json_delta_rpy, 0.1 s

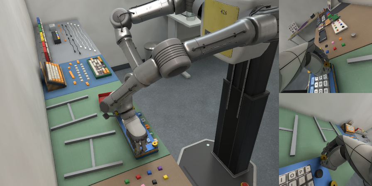R 595 -152 56, 0 0 -100, 69 -72 0, 17, tips 16 33 134, 27 65 136, 7 65 136, -11 46 61. L 602 134 55, 0 0 -100, 24 -97 0, 17, tips 16 -33 134, 26 -67 135, 6 -67 135, -11 -46 60. Base. Camera 826 830 854, -29 -77 -57, -92 39 -7

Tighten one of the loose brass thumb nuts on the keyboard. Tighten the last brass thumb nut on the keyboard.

{"right": {"rotation": {"roll": 0.1, "pitch": 0.0, "yaw": 0.2}, "grip": 0.03, "thumb": {"thumb_x": 0.0, "thumb_y": -5.5, "thumb_z": 1.5}, "index": {"index_x": 1.0, "index_y": 3.6, "index_z": 1.0}, "middle": {"middle_x": 0.0, "middle_y": 3.0, "middle_z": 1.0}}, "left": {"rotation": {"roll": 0.1, "pitch": 0.0, "yaw": 0.3}, "grip": 0.03, "thumb": {"thumb_x": 0.0, "thumb_y": 5.4, "thumb_z": 1.4}, "index": {"index_x": 0.5, "index_y": -2.6, "index_z": 0.1}, "middle": {"middle_x": 0.1, "middle_y": -3.1, "middle_z": 0.5}}}
